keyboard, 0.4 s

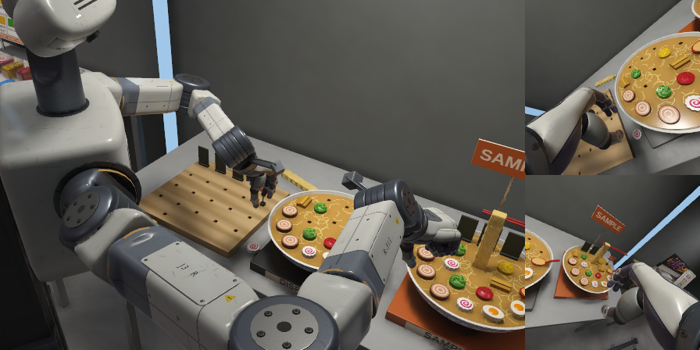R 308 577 614, 18 98 11, 85 -21 49, 35, tips 15 22 125, 24 71 125, 7 71 125, -10 40 66, -22 39 60. L 23 708 942, 0 100 0, -52 0 -85, 34, tips 15 -22 124, 24 -71 125, 6 -72 125, -10 -41 66, -21 -39 59. Base. Camera 888, 2 56 83, 100 -3 0

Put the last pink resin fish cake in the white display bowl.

L> a11 f46 w9 q16
